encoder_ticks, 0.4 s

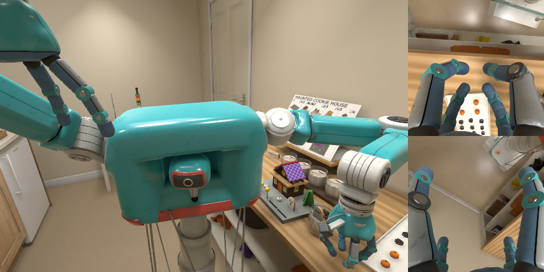R joints 131 62 -81 88 -48 110 151, 373 -197 531, 0 0 -100, 0 100 0, 126, tips 0 -73 123, 72 0 123, 0 72 123, -72 0 123. L joints 47 80 -45 137 -93 90 -55, 318 310 165, 1 -1 -100, -51 -86 0, 29, tips 0 21 123, 21 0 123, 0 -21 123, -21 0 123. Torso joints 467. Base. Camera 620 -56 598, -93 16 -33, 19 98 -5
3535,2753,1122,3048,1503,3305,3766,126,0,-73,123,72,0,123,0,72,123,-72,0,123,2586,2957,1534,3603,986,3072,1427,29,0,21,123,21,0,123,0,-21,123,-21,0,123,467,0,0,2048

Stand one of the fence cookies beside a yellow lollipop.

3538,2753,1124,3054,1506,3304,3771,126,0,-73,123,72,0,123,0,72,123,-72,0,123,2582,2964,1536,3610,986,3069,1429,30,0,21,123,21,0,123,0,-21,123,-22,0,123,468,-46,-4,2077
